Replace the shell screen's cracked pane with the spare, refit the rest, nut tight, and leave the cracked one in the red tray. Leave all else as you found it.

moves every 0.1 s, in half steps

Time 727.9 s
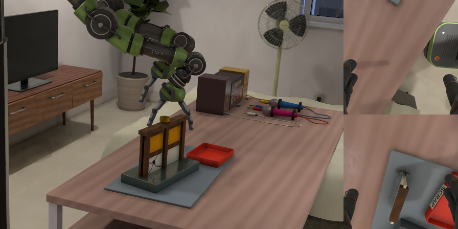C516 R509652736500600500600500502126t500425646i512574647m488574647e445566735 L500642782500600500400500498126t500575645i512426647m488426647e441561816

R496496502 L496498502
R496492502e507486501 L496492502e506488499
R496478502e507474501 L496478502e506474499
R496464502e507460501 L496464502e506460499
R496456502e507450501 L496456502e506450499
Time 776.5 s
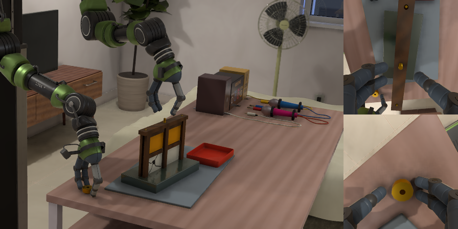C516 R451671632498600501443498582043t500470645i512529646m488529647e372585688 L503618667500600500584500445039t500529646i512473647m488473647e441570749

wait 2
L499508503
L499518503
L498536505
L498546505
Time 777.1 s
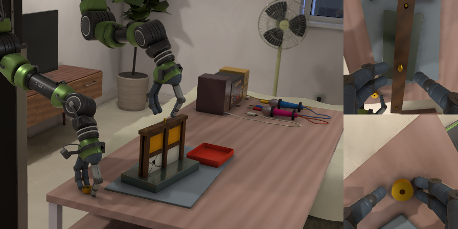C516 R451671632498600501443498582043t500470645i512529646m488529647e372585688 L503621667500600500584500445039t500529646i512473647m488473647e441570749

L498546505
L497538504t500496500i500504500m500504500
L499524503t500491500i500508500m500508500
L497514504t500495499i500504499m500504499
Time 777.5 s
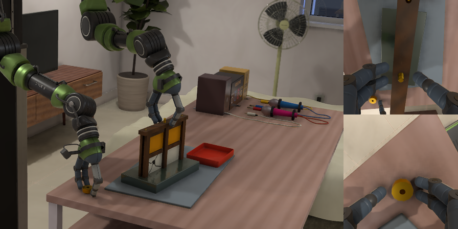C516 R451671632498600501443498582043t500470645i512529646m488529647e372585688 L503628667500600500584500445033t500525646i512476647m488476647e441571749

L499506503t500497500i500502500m500502500
Lt500495500i500505500m500505500
Lt500496500i500504500m500504500
Lt500496500i500505500m500505500
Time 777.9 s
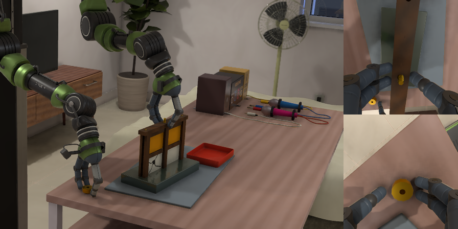C516 R451671632498600501443498582043t500470645i512529646m488529647e372585688 L503629667500600500584500445023t500520646i512480647m488480647e441571749

Lt500496498i500503499m500502499
Lt500490496i500507497m500507497
L498494501t500484494i500511496m500511496
L498486501t500485494i500512496m500512496
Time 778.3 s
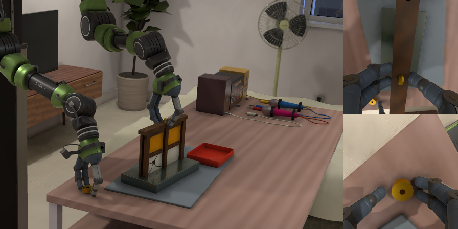C516 R451671632498600502443498582043t500470645i512529646m488529647e372585688 L503629667500600500584500445021t500519645i512481646m488481646e441571749

R498494501 L498468501
R498488501 L497448504
R498478501 L489442517
R499462503 L473454542
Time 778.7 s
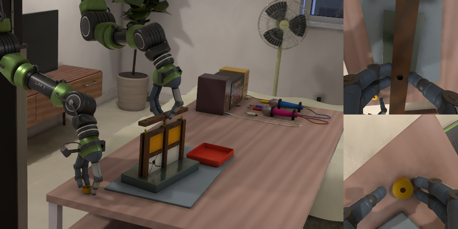C516 R451669632498600501443498582043t500470645i512529646m488529647e372585688 L503621668500600500584500445021t500518644i512480646m488481646e441571750

R499438503 L455488571
R500406504 L439528593
R507380508500498500500 L431560607
R513364511500496500500 L427578611
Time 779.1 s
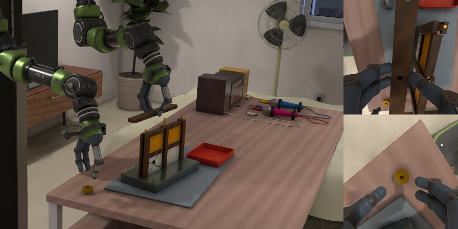C516 R452654633499600501442498582043t500470645i512529646m488529647e369585690 L493626682500600500584500445021t500518644i512480646m488481646e433579762

R526360518500494500500t500502500i500499500m500498500 L428584610
R538360523500490500500t500505499i500496499m500495499 L429588608
R556370531500486500500t500502500i500499500m500498500 L434592600
R572382540500482500500t500507499i500494500m500494499 L440600590
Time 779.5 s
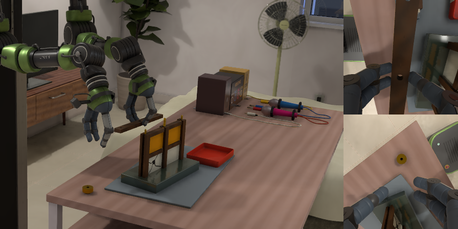C516 R458632636499600501438499578037t500473645i512527646m488526646e371585690 L482640699500600500584500445021t500518644i512480646m488481646e421585779

R590402551500478500500t500500501i500500501m500499500 L450606575
R604420559499476498500t500506499i500495499m500495499 L461614558
R614444565501472497500t500500501i500499500m500499500 L472614541
R622464568501470497500t500504499i500496499m500496499 L482610526
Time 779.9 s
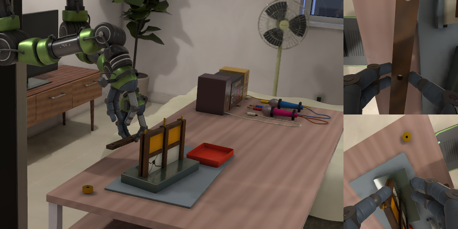C516 R473621644499600500429499570030t500477645i512524646m488523646e382583687 L477656708500600500584500445021t500518644i512480646m488481646e415586789

R619482567499470498500t500500501i500500501m500500501 L490594515
R610494563499474498500t500499501i500500501m500501501 L495574507
R589502554499478498500i500500501m500501501 L497550504t500493498i500506498m500506498
R565502539501484497500t500499500 L498528501t500501500i500501500m500501500
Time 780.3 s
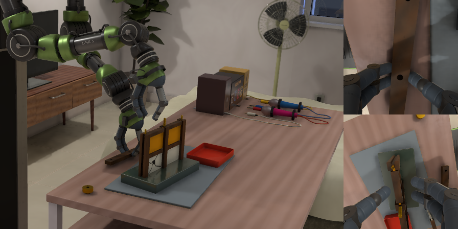C516 R493619655500600500418500557030t500476646i512524647m488523647e395578686 L476671710500600500584500445021t500519645i512480646m488480646e416586787

R539502524501490497500 L498514501t500501500i500498500m500498500
R518500513 Lt500502500i500497500m500497500
Lt500503500i500496500m500496500
Lt500507500i500492500m500492500
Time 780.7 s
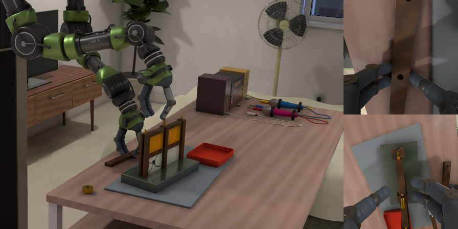C516 R497619657500600500416500555030t500476645i512523647m488523647e398577687 L476671709500600500584500445026t500521645i512478646m488478646e416586787

R497500499500500500500 L496502502t500509501i500491501m500491501
Lt500510501i500491501m500491501
R498500501 Lt500508501i500493501m500493501
R498510501 Lt500506501i500494501m500494501
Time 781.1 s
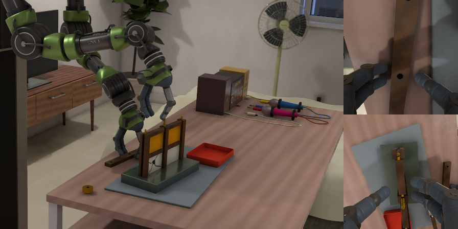C516 R496620657500600500416500555030t500476645i512523647m488523647e398577687 L476671709500600500584500445042t500531645i512471646m488471646e416586787

R498524501
R498548501 Lt500498499i500501500m500501500
R499566503500498500500 Lt500490498i500507499m500507499
R499566503 Lt500484496i500512498m500512498
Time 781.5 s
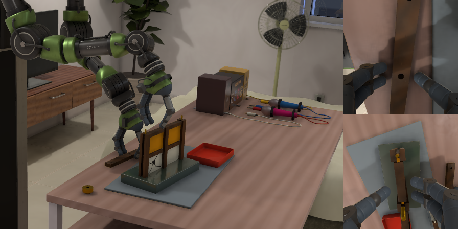C516 R497628657500600500416500555030t500476645i512523647m488523647e398577687 L476671709500600500584500445036t500526644i512473646m488473646e416586787

R499552503t500504500i500495500m500496500 Lt500485496i500513498m500513498
R498532501t500512500i500488500m500489500 Lt500506502i500497501m500497501
R498518501t500503499i500497499m500497499 Lt500511503i500492502m500492502
Rt500502500i500497500m500497500 Lt500512503i500491502m500491502
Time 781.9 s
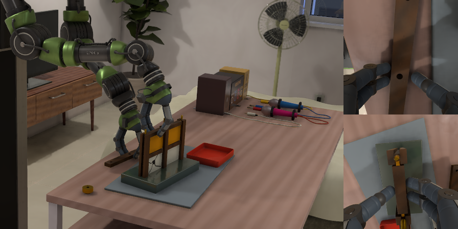C516 R497633657500600500416500554017t500482645i512516646m488517646e398577687 L476671709500600500584500445034t500526645i512475646m488475646e416586787

Rt500501500i500499500m500499500 Lt500508502i500492502m500492502
Rt500507499i500494499m500495499 Lt500506501i500493501
Rt500502500i500497500m500497500 Lm500495501
Rm500499500
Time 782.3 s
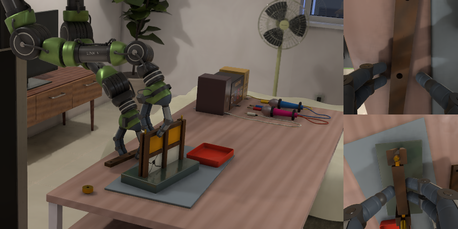C516 R497634657500600500416500554014t500484645i512515647m488515647e397577687 L476671709500600500584500445044t500532646i512470647m488472647e416586787

Rt500505498i500496498m500496498 Lt500501500i500497501
R498490501t500510496i500492497m500492497 L497494504i500498501
R498474501t500512495i500491496m500491497 L497474504t500499500
R498446501 L496444502t500498500i500499501
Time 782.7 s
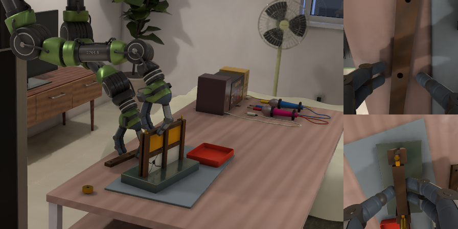C516 R497632657500600500416500554011t500485644i512514646m488514646e397577687 L476670709500600500584500445047t500532646i512468648m488468647e416586787

R498414501i500491497 L499406498t500497500i500502500m500502500
R498390501 L501378493i500503499m500503499
R498374501 L504360486i500503499m500504499
R487378489498504501500 L511354474t500497499i500503499
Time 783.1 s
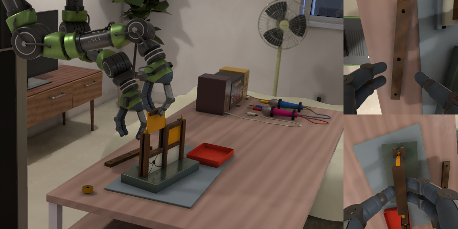C516 R497615657501600500416501554011t500486644i512514646m488514646e399577686 L476651708500600500584500445041t500530646i512471647m488471647e414586790

R468396463499510503500 L517354456t500494498i500505499m500504499
R443426431501518502500 L525362438t500497499i500502500m500501500
R422462404500526500500 L532376418t500493499i500505499m500505499
R406488387500530500500 L540396398t500500501i500501500m500501500
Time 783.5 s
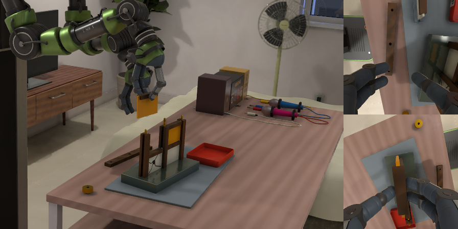C516 R488603646500600500422500562011t500486644i512514646m488514646e398576684 L481629698500600500584500445032t500524644i512475646m488475646e419585782

R399502380500532500500 L547418383t500495499i500505499m500505499
R400506381500532500500 L552440371t500501500i500500501m500500501
R407506389498530501500 L556462366498498501500t500502501m500501501
R425504409498524501500 L555478367t500501501i500500501m500499501
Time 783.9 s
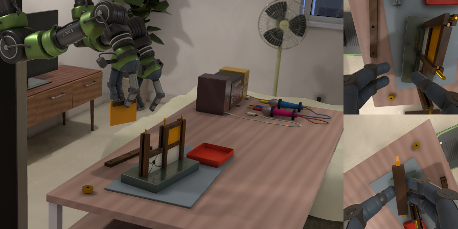C516 R473604627501600500434500575011t500486644i512514646m488514646e390579680 L489620677500600500584500446031t500524645i512476647m488476647e430579763

R444502435498518501500 L553492377t500496499i500503499m500503499
R465502462 L544500398t500498500i500502500m500502500
R481500483 L532504425t500501500m500501500
L519502455i500499500
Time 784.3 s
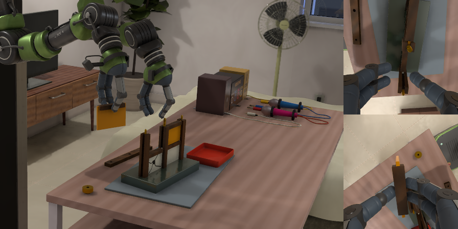C516 R467605620500600500439500579011t500486644i512514646m488514646e388580678 L496620660499600500584501446028t500523645i512478647m488477646e439570746

hold
hold
hold
L499500503
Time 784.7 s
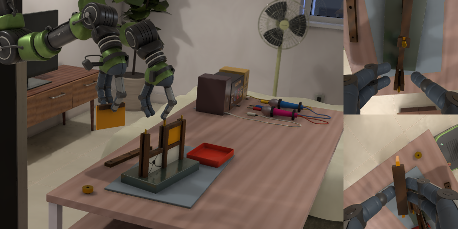C516 R467605620500600500439500579011t500486644i512514646m488514646e387580678 L497620658500600500584500446030t500524645i512477646m488477646e440568744

L499500503
L499502503
L499510503
L499522503
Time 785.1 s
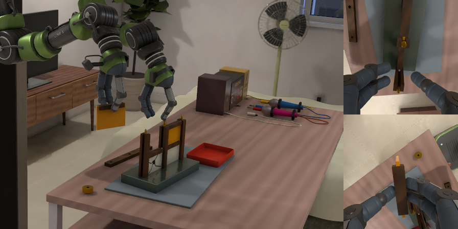C516 R467605620500600500439500579011t500486644i512514646m488514646e388580678 L497621658500600500584500446030t500524645i512477646m488477646e440568744

L499546503
L499568503
L499588503
L499598503
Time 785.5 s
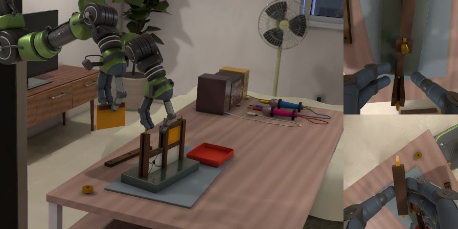C516 R467605620500600500439500579011t500486644i512514646m488514646e388580678 L497632658500600500584500446030t500524645i512477646m488477646e440567743

L499600503
L499594503500502500500
L499574503
L497552504t500497500i500504500m500504500
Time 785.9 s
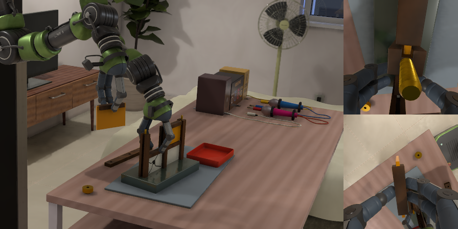C516 R467605620500600500439500579011t500486644i512514646m488514646e388580678 L497647658499600500584501445030t500524645i512477646m488477646e442564740

L499528503t500489500i500511500m500511500
L498516505i500511500
Lt500497499i500502499m500503499
Lt500501500i500502500m500501500
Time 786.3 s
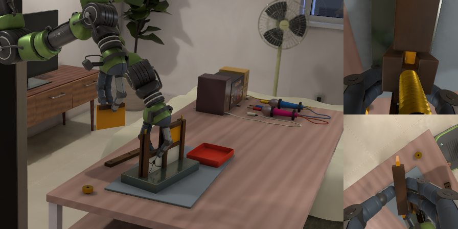C516 R467605620500600500439500579011t500486644i512514646m488514646e387580678 L497650658499600500584500445015t500517645i512484646m488485646e443563738

Ri500490496m500491496 Lt500496499i500503499m500503499
L499498503t500490497i500508498m500508498
Lt500487495i500510496m500510496
hold
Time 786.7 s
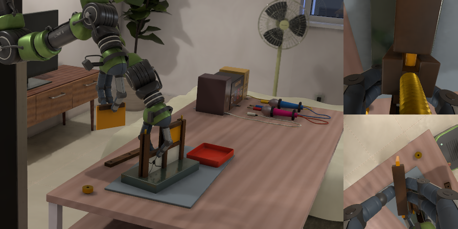C516 R467605620500600500439500579011t500486644i512514646m488514646e388580678 L497650658499600500584500445011t500514644i512486646m488486646e443563738

L499490503
L499476503m500510497
L499452503
L497422504
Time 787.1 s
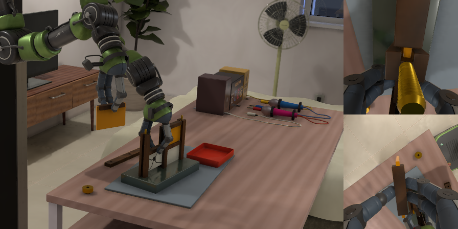C516 R467605620500600500439500579011t500486644i512514646m488514646e388580678 L498647658500600500584500445011t500514644i512486646m488486646e442564740

L497398504
L497382504
L497378504
L499374503
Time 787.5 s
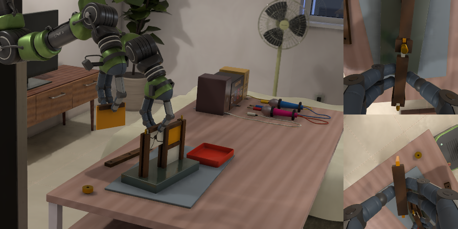C516 R467605620500600500439500579011t500486644i512514646m488514646e388580678 L497627658500600500584500445011t500514644i512486646m488486646e440567743

L499376503
L499376503
L511388517499498498500
R499498503500502500500 L533408539500494496500
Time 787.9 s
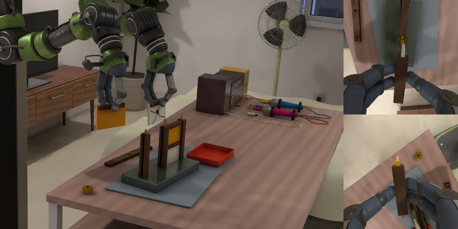C516 R467605620500600500439500579011t500486644i512514646m488514646e388580678 L498608659500600499584499446011t500514644i512486646m488486646e440567743

L560442567498492492500
L584480591496488489500
L597512606495488487500
L605526611495486487500
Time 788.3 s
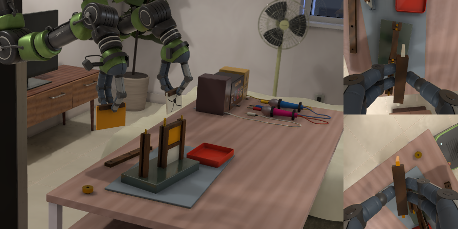C516 R467605620500600500439500580011t500486644i512514646m488514646e388579678 L512605672506600497587493451011t500514644i512486646m488486646e443570749

L604532614495486487500
L604532614494486485500
L603536612494486485500
L601540609492486486500
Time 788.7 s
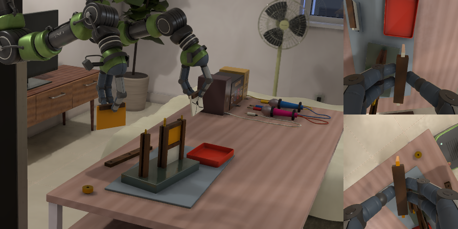C516 R467605620500600500439500580011t500486644i512514646m488514646e388579678 L529611690514599495590485458011t500514644i512486646m488486646e445574759

L595550603492486486500
L589562595493488488500
L577580585494490489500
L565596572495492491500
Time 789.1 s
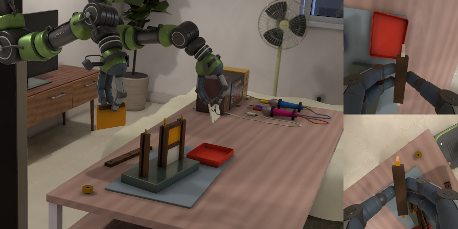C516 R467605620500600500439500580011t500486644i512514646m488514646e388579678 L544621705520598492591478465011t500514644i512486646m488486647e447576767

L549606555496492493500
L534614541
L521612525499496494500
L510604515
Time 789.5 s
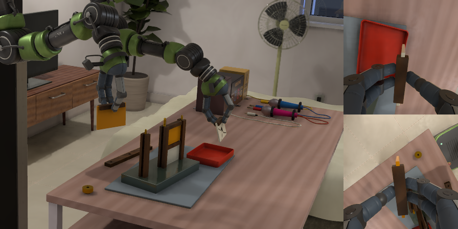C516 R467605620500600500439500579011t500486644i512514646m488514646e388579678 L550640711523597492591475468011t500514644i512486646m488486647e449575769

L502584508
L498554505
L499528503
hold
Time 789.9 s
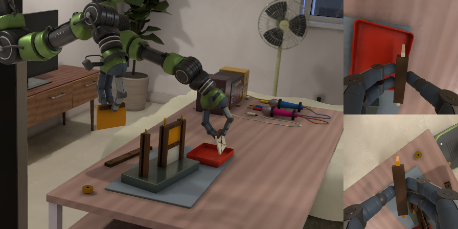C516 R467605620500600500439500579011t500486644i512514646m488514646e388579678 L551649712524597492591474468011t500514644i512486646m488486647e451574767

Rt500509497 L498502501
hold
Lt500490496i500509497m500511495
hold
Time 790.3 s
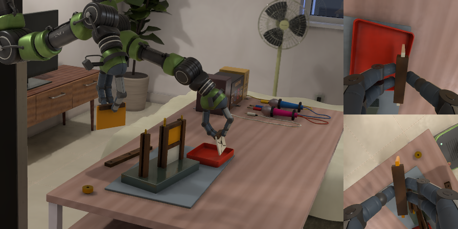C516 R467605620500600500439500579011t500485645i512513646m488513646e388579678 L551650712524597492591474468011t500514644i512486646m488487646e451574767

hold
hold
L496512502499500503500
L496526502500502504500
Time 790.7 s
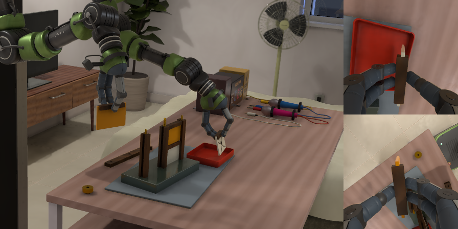C516 R467605620500600500439500579011t500485645i512513646m488513646e388579678 L551650712524597492591474468011t500515644i512486646m488487646e452574767

L497538504
L497538504500502504500t500492497i500507498m500507497
L496530502t500497499i500502499m500503499
L496518502t500501500i500499500m500499500
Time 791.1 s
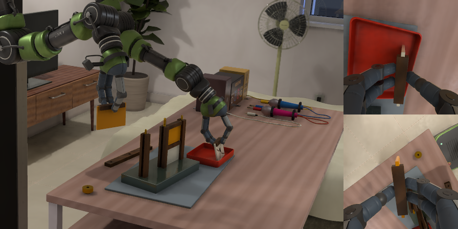C516 R467605620500600500439500579011t500485645i512513646m488513646e388579678 L550657712521597492592477467012t500515645i512486646m488486646e455571765

L500510500499498498500t500502500i500498500m500498500
L498508501499498494500t500503500i500497500m500497500
L490516503499498494500t500504500i500496500m500496500
L481524506t500513500i500488500m500487500
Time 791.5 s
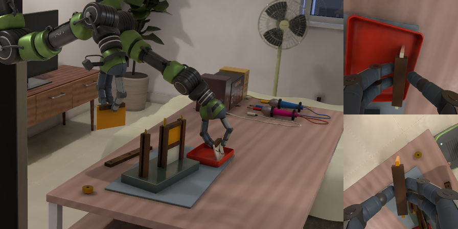C516 R467605620500600500439500580011t500485645i512513646m488513646e388579678 L550659712524597491591475468020t500519645i512482646m488482646e455571765

L477530508
L478532510i500491500
L482532508t500503501
L486528508t500501501
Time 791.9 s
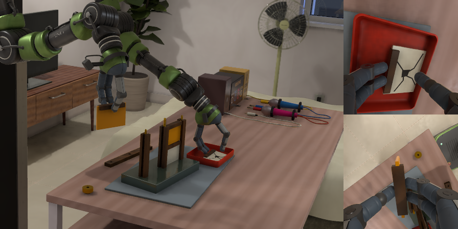C516 R467605620500600500439500580011t500485645i512513646m488513646e388579678 L547665713524597491591474468041t500530645i512472646m488471646e454572765

L487518505
L487508505
L485500506
L484496509
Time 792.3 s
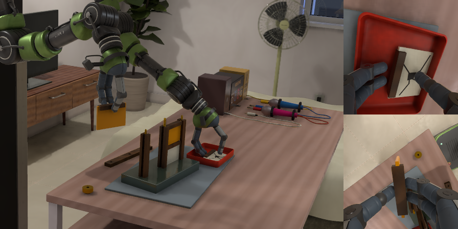C516 R467605620500600500439500579011t500485645i512513646m488513646e388579678 L545667714524597491591474468041t500530646i512472646m488471646e454572765

L488488507
L493478504
L496458502
L495436503
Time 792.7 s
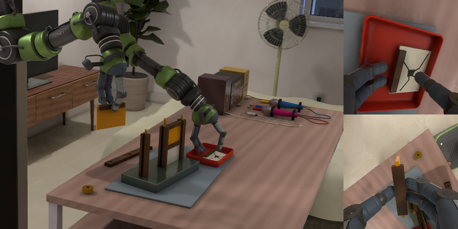C516 R467605620500600500439500580011t500485645i512513646m488513646e388579678 L544663714524597491591474469041t500530646i512472646m488471646e451574767

L480416509502500504500
L459404516504502507500t500499500
Rt500510496m500492497 L426422527505502513500t500495499i500503500m500503500
L395450537506504519500t500496500
